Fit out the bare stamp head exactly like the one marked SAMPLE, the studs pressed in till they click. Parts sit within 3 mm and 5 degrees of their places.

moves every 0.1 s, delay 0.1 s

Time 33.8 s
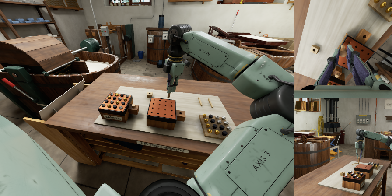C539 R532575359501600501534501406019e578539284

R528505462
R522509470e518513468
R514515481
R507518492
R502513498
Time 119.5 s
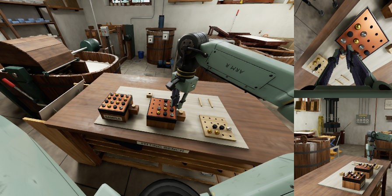C539 R532579334501600500442500582018e586539265

R447502503e484498538
R456502502e485500533
R469501501e489506527
R484501501e495508516
hold
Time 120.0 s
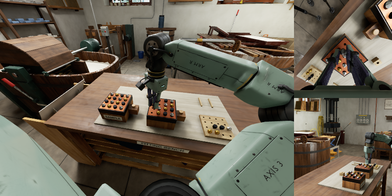C539 R507580334501600500442500582018e578539284

hold
hold
R500509500
R500518500
R500520500
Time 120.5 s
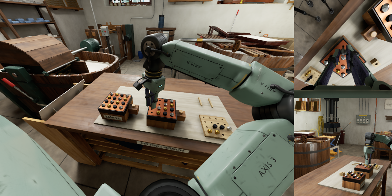C539 R505581335500600500442500582018e578541286

R500518500
R500516500
R500515500
R500513500
R500510500
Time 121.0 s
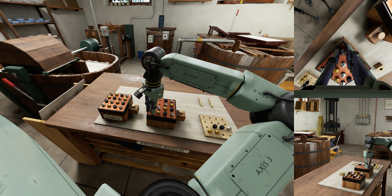C539 R505591335500600500442500582018e580545286

R500509500
hold
R500504500
R500499500
R500498499
hold
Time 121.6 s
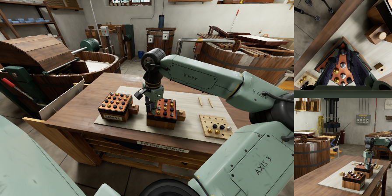C539 R505591335500600500442500582018e580545286

hold
R500498499500500501514
hold
R500498499500500500500
R500499500
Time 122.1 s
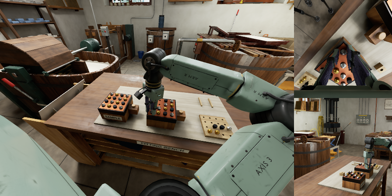C539 R505591334500600500442500582025e580545286

hold
hold
R500494500
R500485500
R505478500
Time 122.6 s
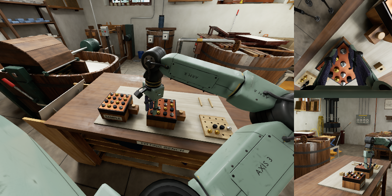C539 R505589335500600500442500582032e580545286

R514478498
R527484497
R541492495
R550498494
R553500493
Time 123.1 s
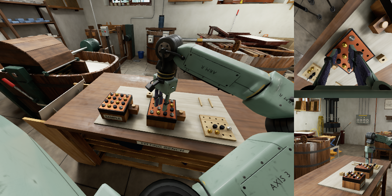C539 R519581333500600500442500582032e584545279

R553502493e515505461
R553503494e511498458
R553505494e509501462
R552508494e506499463
R552510494e505502466
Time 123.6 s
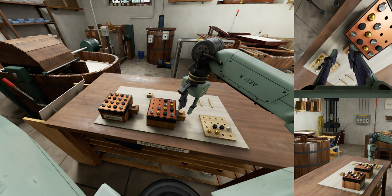C539 R547583330499600500442500582032e592549259

R552511493e505507471
R552512493e501501472
R552512494e500500475
R549514494e502507481
R546519494
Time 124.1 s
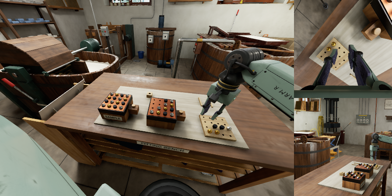C539 R576588327499600500442500582032e594550243

R534527496
R520537498
R508538500
R502529500
R500517500
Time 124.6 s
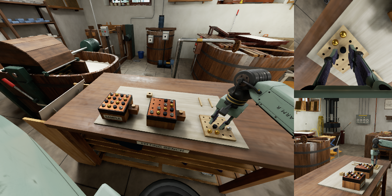C539 R588605325500600500442500582032e597560237

hold
hold
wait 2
R500500500500500500468
hold
hold
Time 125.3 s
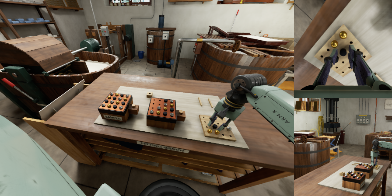C539 R588608325500600500442500582031e597562237

hold
hold
hold
hold
hold
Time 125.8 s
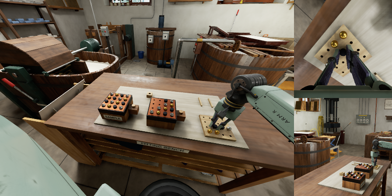C539 R588608325500600500442500582018e597562237

R500498500
R500490500
R499478500
R498464500
R495455501
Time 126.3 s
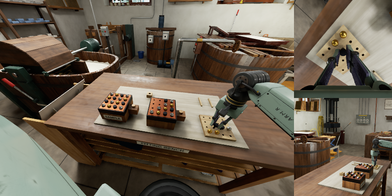C539 R588603325500600500442500582018e597560237

R482458504
R468470508
R457480511
R451486511
R448489511
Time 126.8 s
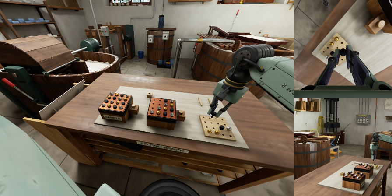C539 R576585328501600500442500582017e594549243

R449490512e492483523
R449491512e490482525
R448493512e489484527
R447495512e488487530
R449497512e491499537
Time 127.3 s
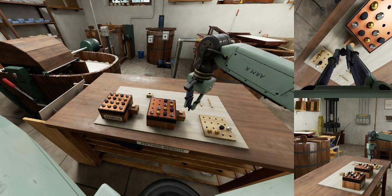C539 R548580334501600500442501582017e588540257

R448499512e490502540
R447501513e488504543
R447502513e485504544
R449502512e481499540
R460502509e482496529
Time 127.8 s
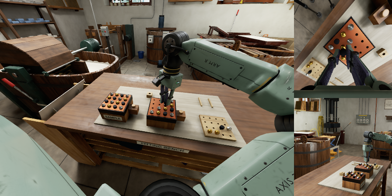C539 R520579340501600500442500582017e581540278

R472501506e488502522
R486500503e495505513
R496500501
R500500500
hold
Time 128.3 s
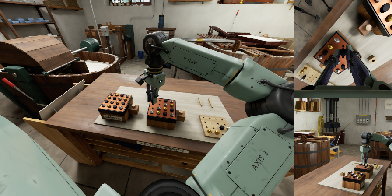C539 R507580343500600500442500582017e575540288

R500502500
R501510500
R501517500
R500519500
R499517500
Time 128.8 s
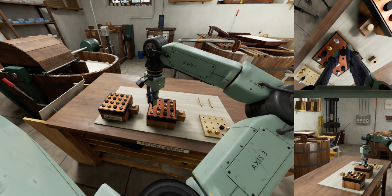C539 R507584343500600500442500582017e576542289

R500516500
R500515500
R500513500
R500510500
hold
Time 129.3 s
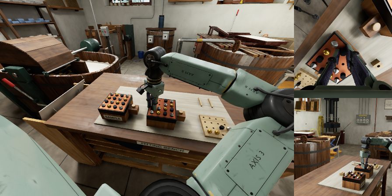C539 R507591343500600500442500582017e578545289

hold
R500503500
R500499500
R500497499
hold
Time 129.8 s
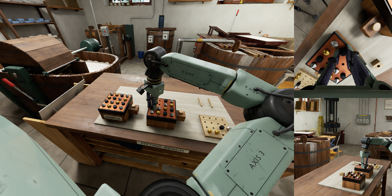C539 R507591343500600500442500582017e578545289

hold
R500497500500500500514
hold
hold
hold
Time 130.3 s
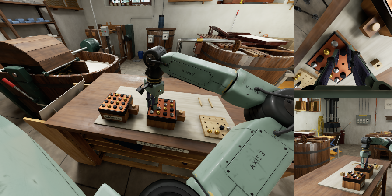C539 R507591343500600501442499582025e578545289

R500501500
hold
R500495500
R500485500
R504479499
R512478497
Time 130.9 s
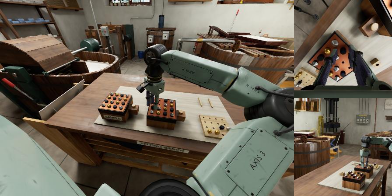C539 R507588343500600500442500582032e577543289

R525483494
R538492491
R547498489
R550500489
R551501489
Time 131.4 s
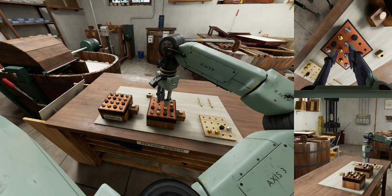C539 R522581340500600501442499582032e584545278

R551501489e515509466
R551503489e510498460
R550505489e507498462
R551507488e507504466
R550508489e504500466
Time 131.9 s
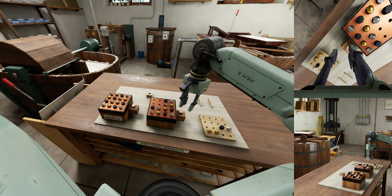C539 R550582334500600500442499582032e592548259

R551510489e503500468
R550511489e504507474
R549511489e504510478
R549512489e499499477
R548514489e498498480
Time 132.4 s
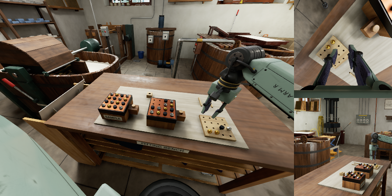C539 R577587328499600500442499582032e595552243

R542517491
R532526493
R519537496
R507537498
R502527500
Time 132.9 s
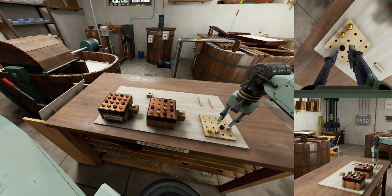C539 R596600324499600500442500582032e596557235

R500516500
hold
hold
hold
hold
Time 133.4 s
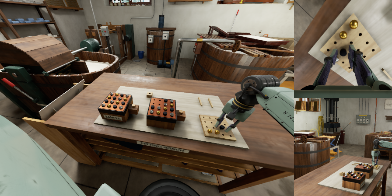C539 R597608324500600500442500582032e597561234

R500500500500500500468
hold
hold
hold
hold
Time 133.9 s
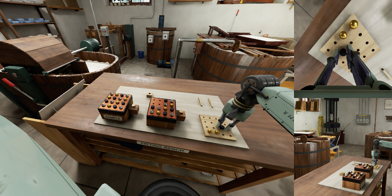C539 R597608324500600500442500582018e597561234

hold
hold
hold
R500498500
R500489500
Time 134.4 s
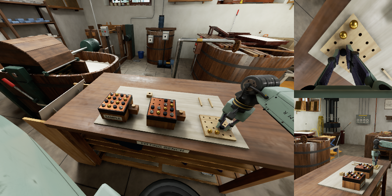C539 R597608324500600500442500582018e597561234

R500478500
R498464501
R494455502
R482459506
R468469511
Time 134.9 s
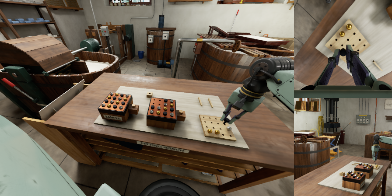C539 R595591324500600501442500582018e595554236

R458481515
R452487516
R450489517e493483522
R450490517
R449491517
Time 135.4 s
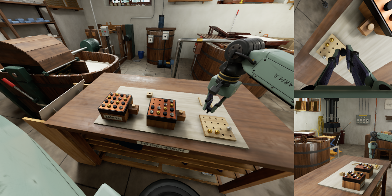C539 R571582332501600500442500582017e592544246

R449493517
R449494518
R450497517e493500537
R450499517e492503539
R449501517e488499539
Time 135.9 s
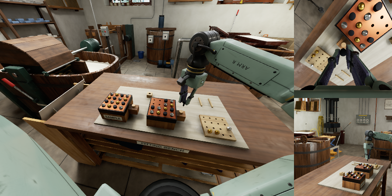C539 R543579341500600500442500582017e587539263

R448502517e486504543
R451502517e485505541
R461502514
R472501510
R485500504
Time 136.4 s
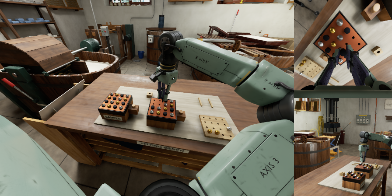C539 R519580349501600500442500582017e579539283

R496500501
hold
hold
R500510500
R500519500
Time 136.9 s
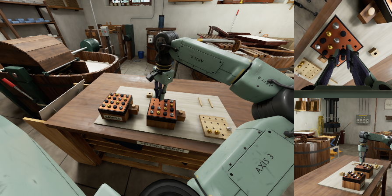C539 R516580350500600500442500582017e577539286

R501520500
R501517500
R500516500
R500516500
R500513500
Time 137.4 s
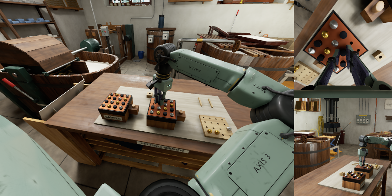C539 R516590350500600500442500582017e579543286

R500509500
R500509500
R500508500
R500503500
R500498500
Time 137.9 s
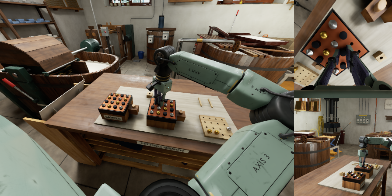C539 R516592350500600501442499582017e579544287

R500497500
hold
hold
R500497500499500500514
hold
R500497500500500500500
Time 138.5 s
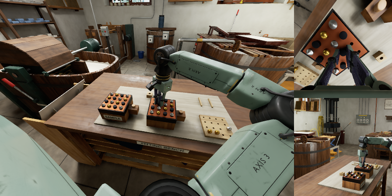C539 R516591350500600500442500582020e579544286

hold
hold
hold
R500495500
R500486500
R504479497
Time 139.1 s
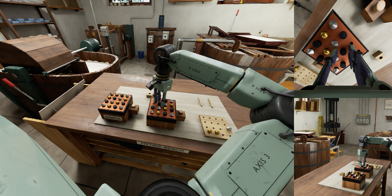C539 R516590350500600500442500582032e579544286

R511478494
R523484489
R535492482
R544498477
R546501476
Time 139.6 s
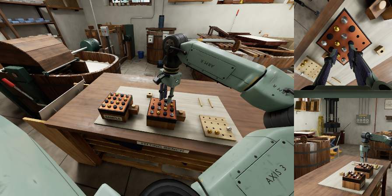C539 R526581345500600500442500582032e583542278

R546504476e517511460
R545506476e515512460
R545508476e514515462
R545511476e509508459
R546513476e505503455
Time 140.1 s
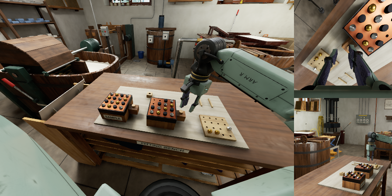C539 R550583333500600501442499582032e593549257

R544514477e503506460
R542517478e503511465
R539521480e499504466
R529528485e499504473
R517537491e502512483
